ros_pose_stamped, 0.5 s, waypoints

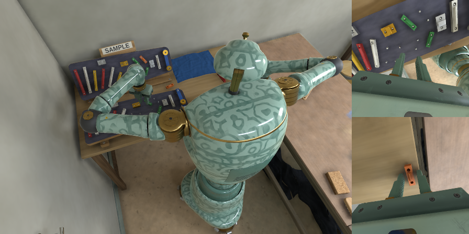R 342 -358 16, 0 1 -100, 1 -100 -1, 31. L 388 310 172, 0 0 -100, -57 -82 0, 27. Base. Camera -361 329 1120, 53 -13 -84, -31 -95 -5
right_pose: {position: {x: 0.3423, y: -0.3580, z: 0.0156}, orientation: {x: -1.000, y: -0.005, z: -0.002, w: 0.003}}
right_gripper: {position: 0.0307}
left_pose: {position: {x: 0.3885, y: 0.3099, z: 0.1721}, orientation: {x: 0.954, y: -0.299, z: 0.000, w: 0.002}}
left_gripper: {position: 0.0272}
base: {forward: 0.0000, left: 0.0000, turn_left: 0.000}

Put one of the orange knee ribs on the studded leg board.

right_pose: {position: {x: 0.3423, y: -0.3583, z: 0.0156}, orientation: {x: -1.000, y: -0.005, z: -0.003, w: 0.001}}
right_gripper: {position: 0.0000}
left_pose: {position: {x: 0.3884, y: 0.3099, z: 0.1720}, orientation: {x: 0.954, y: -0.299, z: 0.000, w: 0.002}}
base: {forward: 0.0001, left: 0.0000, turn_left: 0.000}
